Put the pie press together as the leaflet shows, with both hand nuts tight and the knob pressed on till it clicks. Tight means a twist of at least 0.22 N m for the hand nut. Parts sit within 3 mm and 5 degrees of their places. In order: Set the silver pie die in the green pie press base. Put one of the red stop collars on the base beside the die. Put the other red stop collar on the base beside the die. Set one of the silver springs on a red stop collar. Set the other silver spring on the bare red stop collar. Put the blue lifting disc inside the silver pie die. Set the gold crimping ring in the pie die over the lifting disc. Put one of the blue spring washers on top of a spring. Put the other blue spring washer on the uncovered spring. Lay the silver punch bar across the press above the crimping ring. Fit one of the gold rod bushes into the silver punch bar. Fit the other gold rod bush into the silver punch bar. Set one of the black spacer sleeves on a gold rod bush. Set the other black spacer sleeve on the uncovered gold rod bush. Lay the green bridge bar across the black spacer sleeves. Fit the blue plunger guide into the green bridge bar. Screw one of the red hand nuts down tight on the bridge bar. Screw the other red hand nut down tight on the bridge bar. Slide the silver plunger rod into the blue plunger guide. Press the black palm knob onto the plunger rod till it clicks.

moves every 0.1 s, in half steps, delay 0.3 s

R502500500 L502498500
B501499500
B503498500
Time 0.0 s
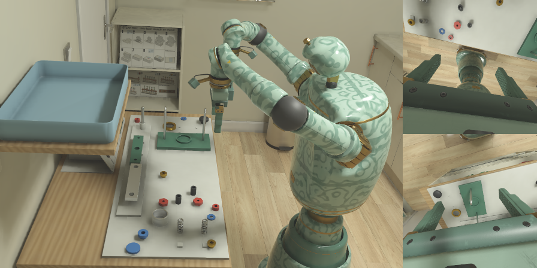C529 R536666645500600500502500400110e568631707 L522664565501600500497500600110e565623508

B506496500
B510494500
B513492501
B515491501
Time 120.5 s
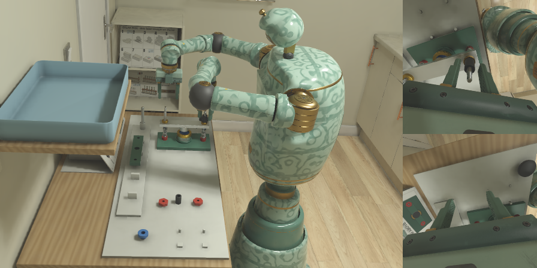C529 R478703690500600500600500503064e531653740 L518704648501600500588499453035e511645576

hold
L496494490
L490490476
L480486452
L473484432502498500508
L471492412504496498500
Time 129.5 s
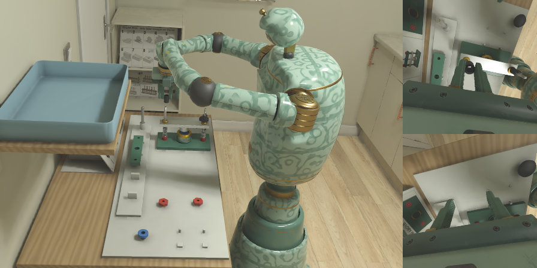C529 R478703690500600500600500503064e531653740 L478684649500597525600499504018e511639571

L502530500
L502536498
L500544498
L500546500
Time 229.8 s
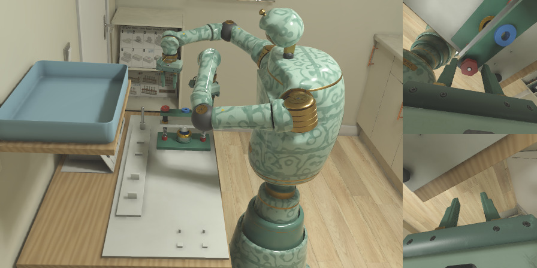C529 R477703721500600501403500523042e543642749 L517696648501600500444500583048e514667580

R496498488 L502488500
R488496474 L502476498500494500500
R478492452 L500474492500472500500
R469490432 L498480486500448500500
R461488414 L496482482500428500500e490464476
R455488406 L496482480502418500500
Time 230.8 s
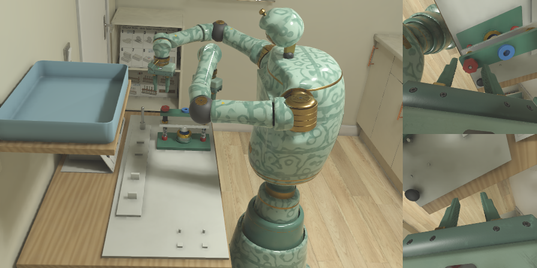C529 R468701702501600501403501523042e530640739 L517690645500600501412500548048e511657575

R459486412 L498484478500414500500
R463488420 L498484478500414500500e500456470
R473492444 L498484478500414498500
R482496464 L498484480500412498500
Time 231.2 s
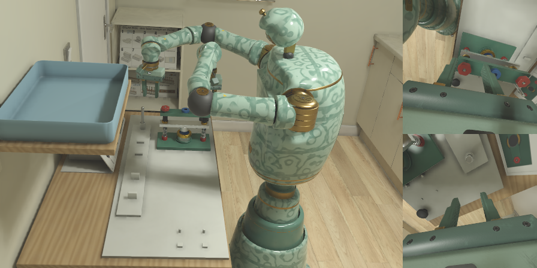C529 R458698681501600501403501523042e517639723 L516687640500600501401501486048e510646569

R492496484 L498484480500412500500
L500488480500414500500
L498492480500412500500
L498496480500414500500
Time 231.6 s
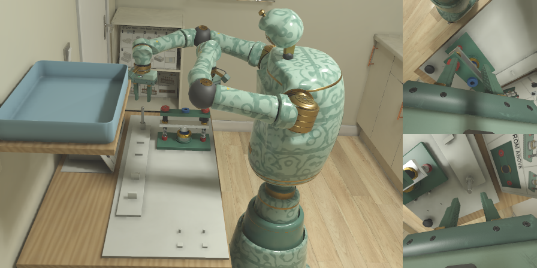C529 R452696669501600501403501523042e511638710 L515684635500600501429501430048e511636563

L498502480500414498500
L498506480500414498500
L498510480498414500500
L498514480498412500500
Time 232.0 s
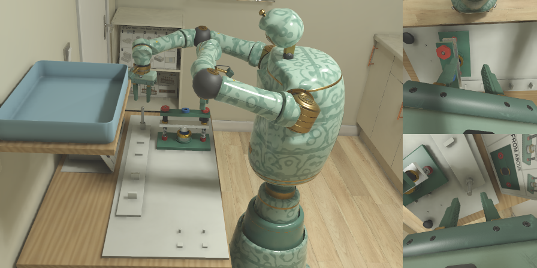C529 R452696668500600501403500523042e511638710 L515682631500600501484500401048e513626559

L498516480500412500500
L498516480500412500500
L498516480500414500500
L498516482500414498500
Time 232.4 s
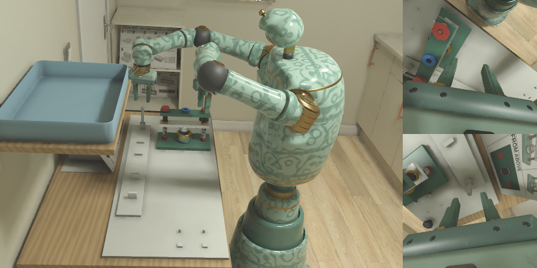C529 R452696668500600501403500523042e511639710 L514685627500600500545500411048e516619556

L500516482500412498500
L500516482500412500500
L498516480500414500500
L498516480500414500500
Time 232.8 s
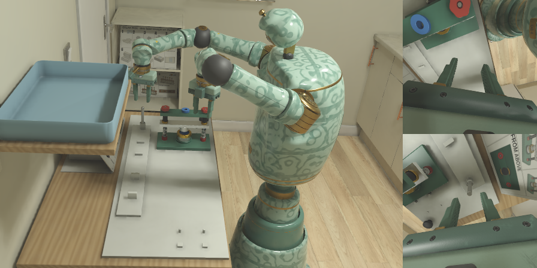C529 R452696668500600501403500523042e511639710 L514688623501600500589499455048e519613554

L498516480500412500500
L498516482498414500500e520466512
L498516482498414498500e520466516
L498516482500412500500e514480506
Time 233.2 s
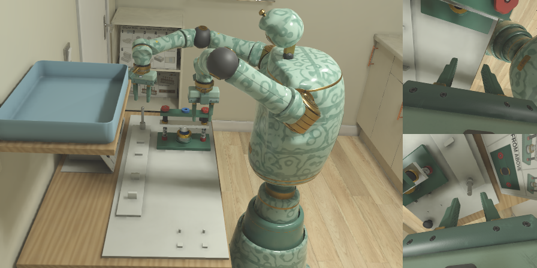C529 R452696668500600501403500523042e511639710 L513692619501600500599499517048e522607554

L498516480500414500500e506492496
L498516480500412500500e502500490
L498516480500412500500e496506486
L498518480500412500500e498506490
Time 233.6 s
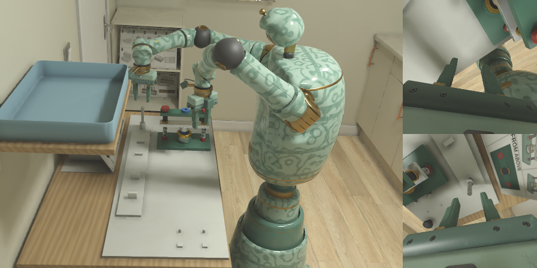C529 R452696668500600501403500523042e511638710 L512696615501600500569499572048e526601556

L498514482500412500500e498504490
L498516482498416502500e496506488
L498514484500420502500e498504492
L498514484500428500500e498504492
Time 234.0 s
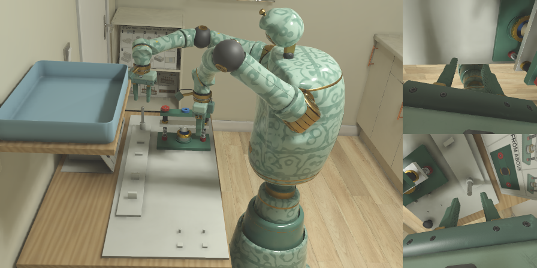C529 R452696668500600501403500523042e511638710 L512699611501600501512499599048e526602554

L498508488500448500500e500502494
L500506492500468500500
L502502496500484500500
hold
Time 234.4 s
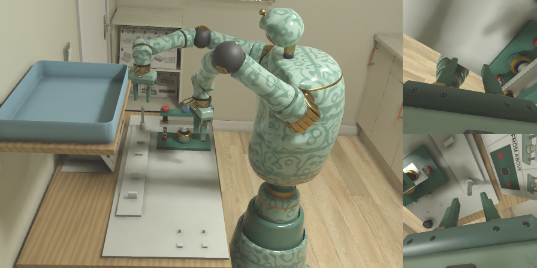C529 R452696668500600501403500523042e511638710 L511703608501600500456500590048e525603552

hold
hold
R502508502
R504518502
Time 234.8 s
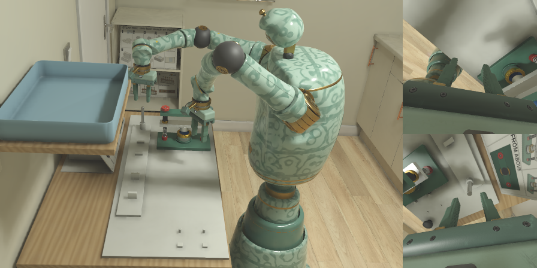C529 R452696668500600501403500523042e511638710 L511703607501600501443500582048e526603552

R504536502498500500500
R504548502
R504552502
R502544500
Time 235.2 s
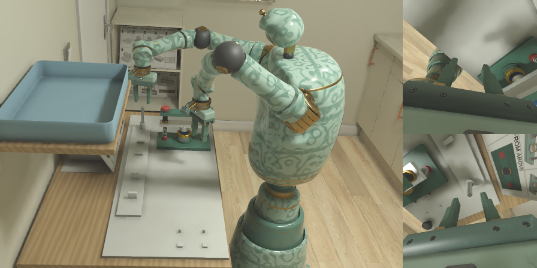C529 R452699668500600501403500523042e511639710 L511703607501600501443500582048e526603552

R502530500
R500518500
R500506500
hold
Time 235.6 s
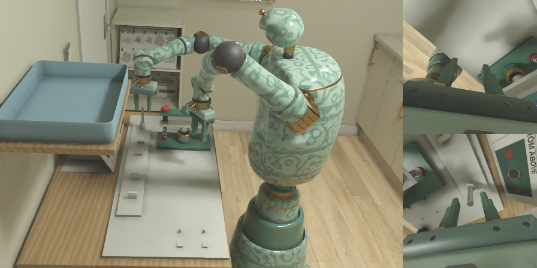C529 R452709669501600500403501523042e511645711 L511703607501600501443500582048e526603552

hold
R502500500500500500460
R502500500500500500460
R502500500500500500479
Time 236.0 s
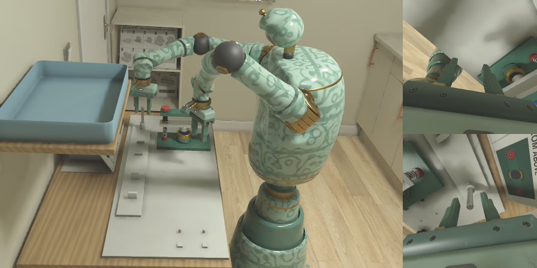C529 R452711669500600500403500523042e511646711 L511703607501600501443500582048e526603552

hold
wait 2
R502498500500500500500
hold
R500488500
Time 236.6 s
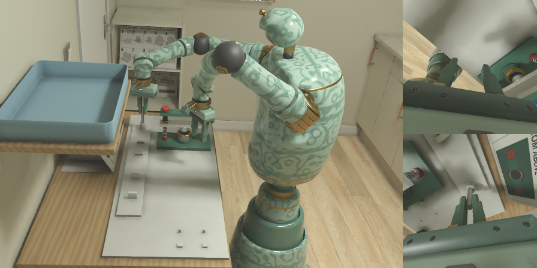C529 R452711669500600500403500523011e511646711 L511703607501600501443500582048e526603552

R502474500
R502448500
R504428498
R516412492
R534410484
R552414477
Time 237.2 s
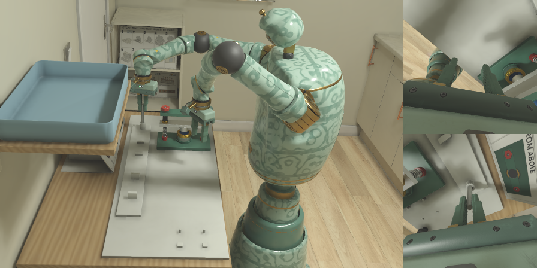C529 R452706669500600500403500523011e511644711 L511703607501600501443500582048e526603552

R562420471
R568424467
R570424467
R574430465502500498500
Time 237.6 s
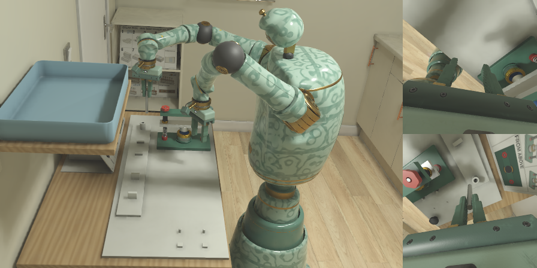C529 R458688666500600500403500523011e513633714 L511703607501600501443500582048e526603552

R578438463
R584456459
R588474459
R580494463
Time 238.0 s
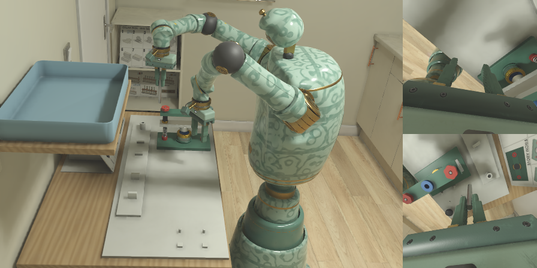C529 R473673659500600500403500523011e517624716 L511703607501600501443500582048e526603552

R570504467
R552510475
R532510484
R516506492
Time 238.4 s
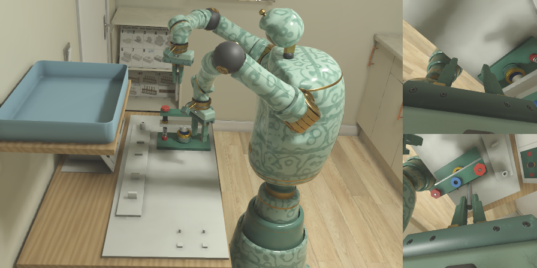C529 R490667651500600501403500523011e519621716 L511703607501600501443500582048e526603552

hold
hold
hold
R502506498
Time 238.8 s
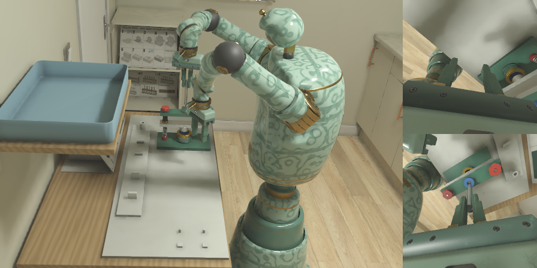C529 R497669647501600501403500523011e518622716 L511703607501600501443500582048e526603552

R504514498
R504522498
R502522500
R502518500
R502514500
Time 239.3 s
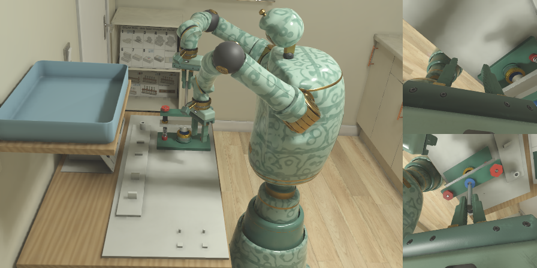C529 R497670647501600501403501523011e518623715 L511703607501600501443500582048e526603552

hold
R502502500
hold
hold
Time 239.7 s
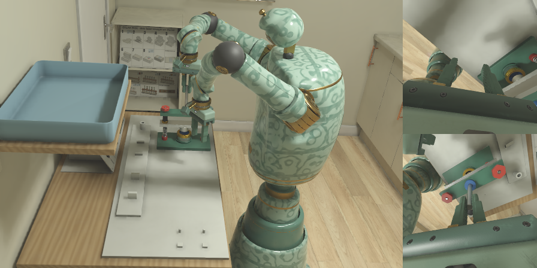C529 R497674647500600501403500523011e517625716 L511703607501600501443500582048e526603552

R502508500
R502520500
R500538500
R500548500
R502548500
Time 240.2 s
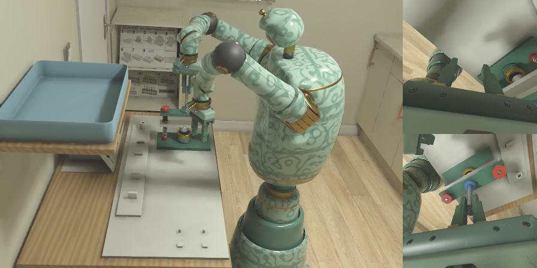C529 R498676647500600501403500523011e517626716 L511703607501600501443500582048e526603552

R502538500
R502528500
R502518500500500500517
R500508500
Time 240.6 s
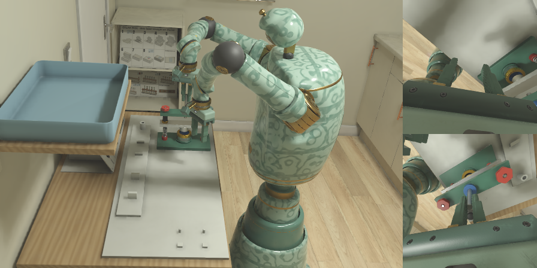C529 R497685647501600501403501523011e515631716 L511703607501600501443500582048e526603552

hold
hold
hold
hold
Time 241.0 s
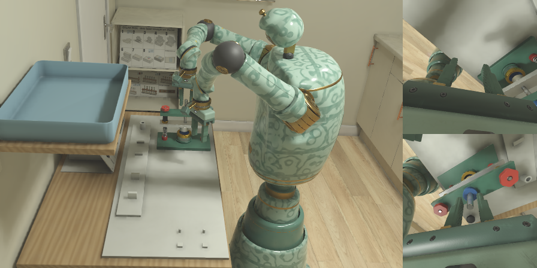C529 R497689647501600501403500523028e515633717 L511703607501600501443500582048e526603552

R502486500
R502472502
R506460508
R512462520500500500540
R522494546
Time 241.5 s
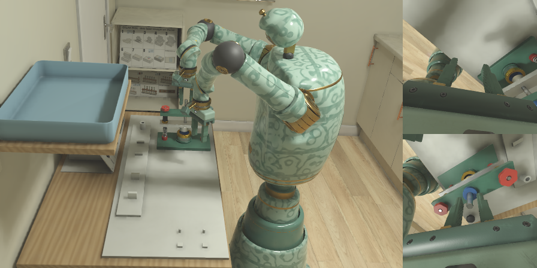C529 R497688647501600501403500523028e515633717 L511703607501600501443500582048e526603552

R533532570
R539556582
R539560582
R541562580
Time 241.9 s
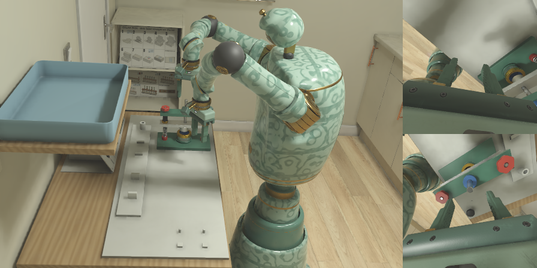C529 R500684653500600501403500523068e518630721 L511703606501600501443500582048e526603552

R541564582500500500500
R541566582
R539564582
R537558574
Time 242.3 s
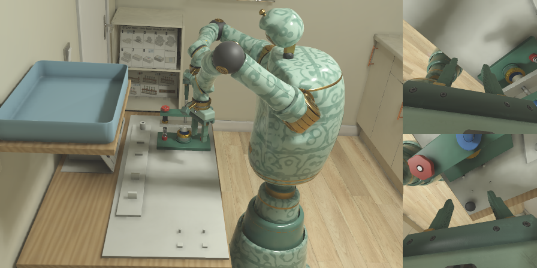C529 R509697671500600501403500523068e529638737 L511703606501600501443500582048e526603552

R533552566
R524538548500500500500
R516524530
R508510514
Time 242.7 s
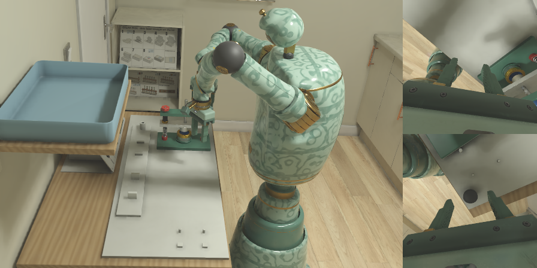C529 R516710687500600500403500523068e545645751 L511703607501600501443500582048e526603552

hold
hold
R500508500
R500520502
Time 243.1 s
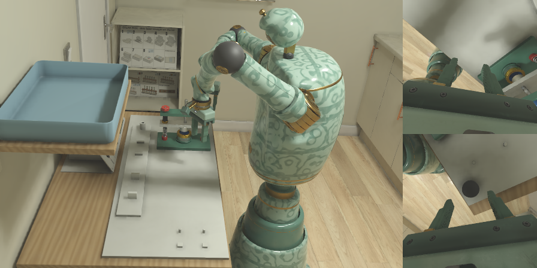C529 R519715693500600500403500523068e554648755 L511703607501600501443500582048e526603552

R500538502
R500550502
R500552500
R500542500
R500530500
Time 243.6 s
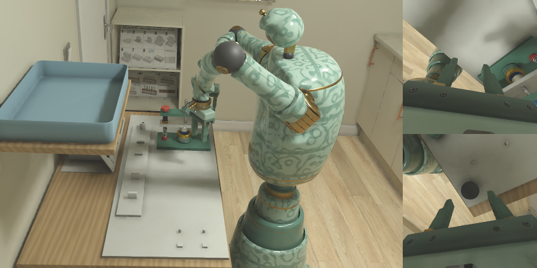C529 R519719693500600500403500523068e554650755 L511703607501600501443500582048e526603552

R502520500
hold
hold
hold
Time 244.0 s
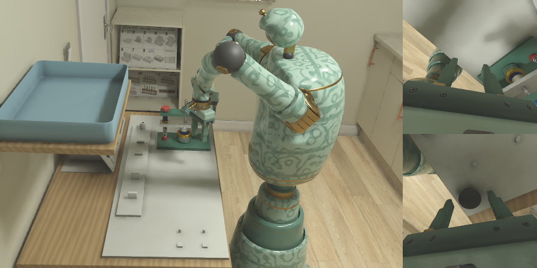C529 R519728694500600501403500523068e552653754 L511703607501600500443500582048e526603552

R500500500500500500465
hold
hold
hold
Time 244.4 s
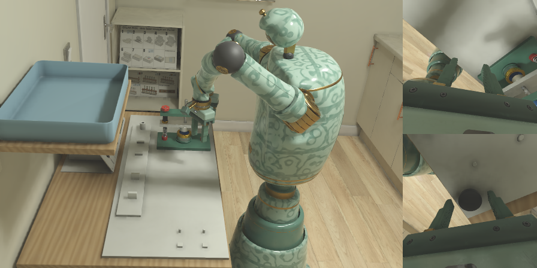C529 R519730694500600500403500523068e552653754 L511703607501600501443500582048e526603552

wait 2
R500488500
R500472498
R496450492
R492432482
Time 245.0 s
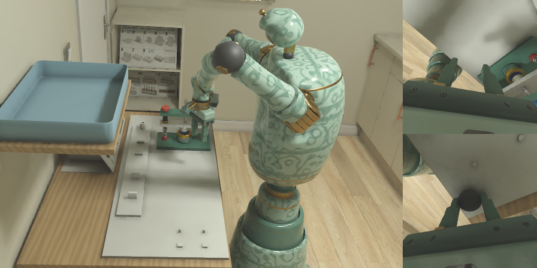C529 R519730694500600501403500523042e552653754 L511703607501600501443500582048e526603552

R484418468
R478414456
R477412448
R475410446
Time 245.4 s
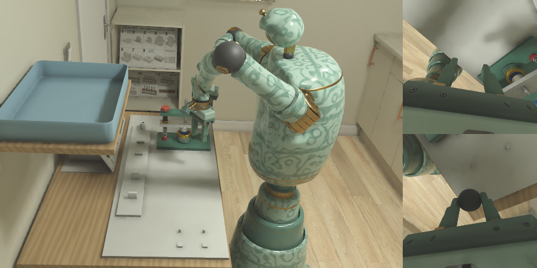C529 R517718691500600500403500523042e551650754 L511703607501600500443500582048e526603552

R475408446e446448459
R475410446
R473414444
R471418442 L500500500
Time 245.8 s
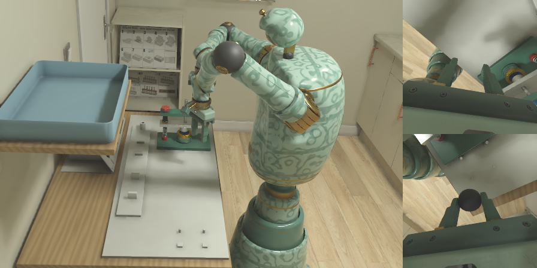C529 R512699680500600500403500523042e541643748 L511703607501600500443500582048e526603552

R467426432
R465440424
R465462424
R467476430
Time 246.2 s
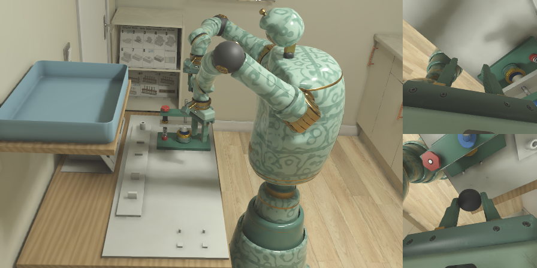C529 R506682668501600500403501523042e531633738 L511703607501600500443500582048e526602552

R475490448
R484496466500500502500
R494500484
R498500496
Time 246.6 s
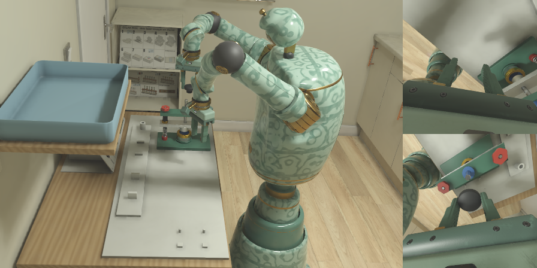C529 R499674653501600500403501523042e521626724 L511703607501600500443500582048e526602552

hold
hold
R500504492
R498512484
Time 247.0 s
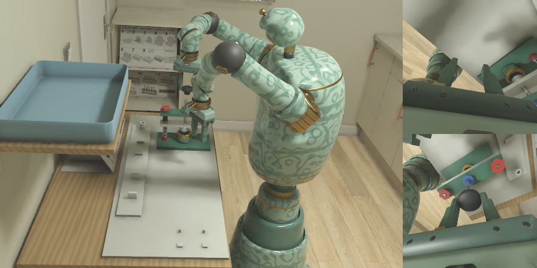C529 R498674650500600501403500523042e518626719 L511703607501600500443500582048e526602552

R498520482
R498524488
R500520494
R502516498
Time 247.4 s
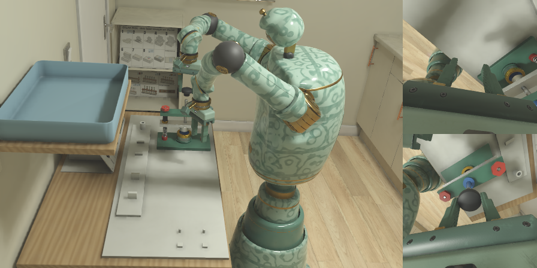C529 R497676648500600501403500523042e517626718 L511703607501600501443500582048e526602552

hold
hold
hold
R500504500
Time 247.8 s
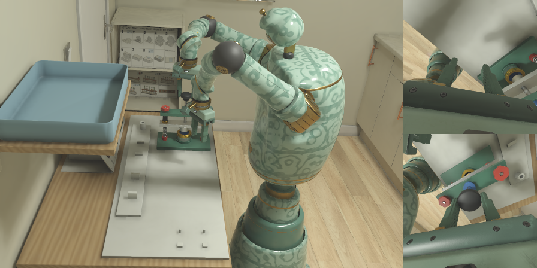C529 R497680647500600501403500523042e516629717 L511703607501600500443500582048e526602552

R500510500
R500514500
R502512500
R502512500
R500514502
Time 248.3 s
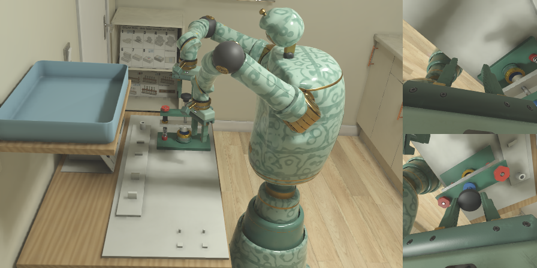C529 R497681647500600501403500523042e516629717 L511703607501600501443500582048e526602552

R500516502
R500514500
R500508500
R500500502
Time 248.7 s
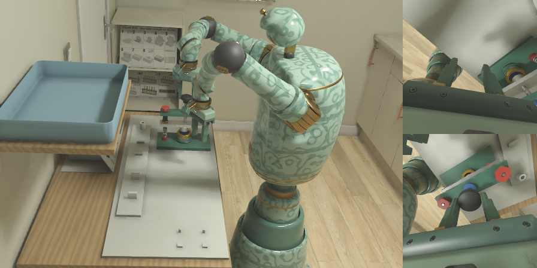C529 R497682647500600501403500523042e516630717 L511703607501600501443500582048e525602552

R500494502
R500488500
R502486500
R502492500
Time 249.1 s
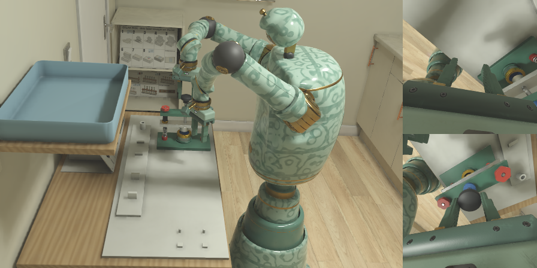C529 R497682647500600501403500523042e516630717 L511703607501600501443500582048e525603552

hold
hold
R500502500
R500504500
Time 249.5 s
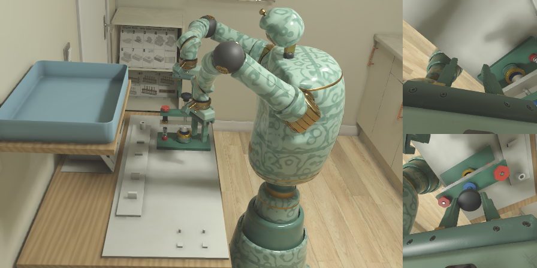C529 R497680647500600501403500523042e516629717 L511703607501600501443500582048e526602552

R500506500
R500506500500500500524
hold
hold
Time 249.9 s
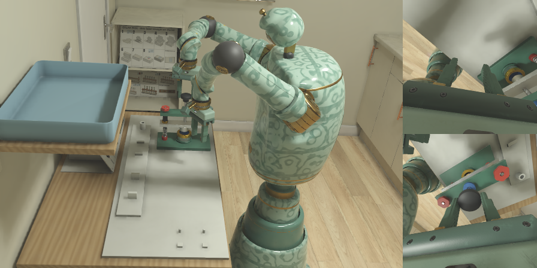C529 R497681647500600501403500523042e516629717 L511703607501600501443500582048e526602552

hold
R500498500
R500490500
R502480502
R506470514
